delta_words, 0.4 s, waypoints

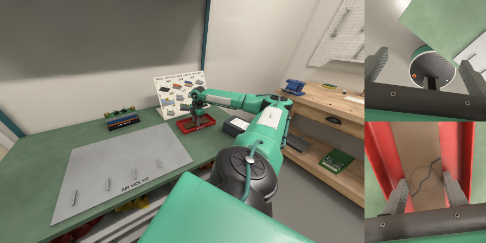R 94 490 668, 1 100 0, 46 -1 -89, 53. L -635 183 60, 0 100 0, 53 0 85, 110. Base. Head -58 36. Camera 509, 0 59 81, 100 0 0

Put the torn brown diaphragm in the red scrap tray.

R down 2 cw 1 open 13 L near 1 tipaway 0 B500500499
